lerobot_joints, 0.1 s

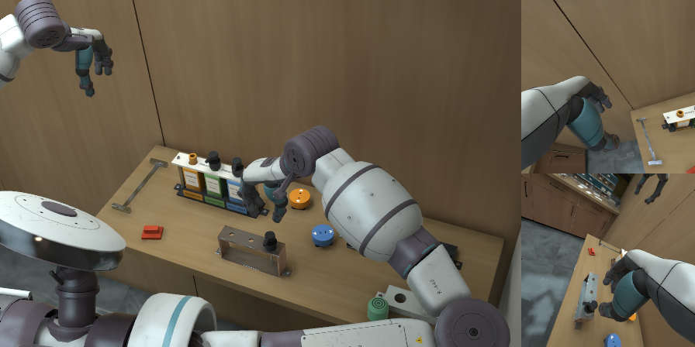R joints -22 98 80 130 115 -67 -11, 532 -264 202, 1 0 -100, 49 87 1, 41, tips 21 28 153, 34 89 154, 8 89 155. L joints 154 48 -83 103 84 -92 55, 740 178 376, 0 0 -100, -100 0 0, 64, tips 21 -16 153, 34 -100 155, 9 -100 155. Torso joints 278. Camera -487 -535 1301, 70 19 -68, 20 -98 -7
{"right_j1.pos": -21.6, "right_j2.pos": 98.4, "right_j3.pos": 80.3, "right_j4.pos": 129.7, "right_j5.pos": 114.7, "right_j6.pos": -66.9, "right_j7.pos": -11.5, "right_grip.pos": 34, "right_thumb_x.pos": 21.1, "right_thumb_y.pos": 27.8, "right_thumb_z.pos": 152.9, "right_index_x.pos": 34.2, "right_index_y.pos": 88.6, "right_index_z.pos": 154.2, "right_middle_x.pos": 8.5, "right_middle_y.pos": 88.7, "right_middle_z.pos": 154.7, "left_j1.pos": 153.7, "left_j2.pos": 47.7, "left_j3.pos": -82.6, "left_j4.pos": 103.4, "left_j5.pos": 83.9, "left_j6.pos": -91.7, "left_j7.pos": 55.3, "left_grip.pos": 54, "left_thumb_x.pos": 21.1, "left_thumb_y.pos": -15.6, "left_thumb_z.pos": 153.0, "left_index_x.pos": 33.8, "left_index_y.pos": -100.1, "left_index_z.pos": 154.8, "left_middle_x.pos": 9.1, "left_middle_y.pos": -100.2, "left_middle_z.pos": 154.7, "t1.pos": 278.3}

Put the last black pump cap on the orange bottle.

{"right_j1.pos": -23.3, "right_j2.pos": 97.0, "right_j3.pos": 77.6, "right_j4.pos": 130.8, "right_j5.pos": 113.7, "right_j6.pos": -65.2, "right_j7.pos": -14.4, "right_grip.pos": 34, "right_thumb_x.pos": 21.1, "right_thumb_y.pos": 27.3, "right_thumb_z.pos": 152.9, "right_index_x.pos": 34.2, "right_index_y.pos": 88.7, "right_index_z.pos": 154.2, "right_middle_x.pos": 8.5, "right_middle_y.pos": 88.8, "right_middle_z.pos": 154.7, "left_j1.pos": 153.7, "left_j2.pos": 47.7, "left_j3.pos": -82.6, "left_j4.pos": 103.4, "left_j5.pos": 83.8, "left_j6.pos": -91.8, "left_j7.pos": 55.2, "left_grip.pos": 54, "left_thumb_x.pos": 21.2, "left_thumb_y.pos": -15.4, "left_thumb_z.pos": 152.9, "left_index_x.pos": 33.8, "left_index_y.pos": -100.3, "left_index_z.pos": 154.8, "left_middle_x.pos": 9.0, "left_middle_y.pos": -100.4, "left_middle_z.pos": 154.9, "t1.pos": 278.2}
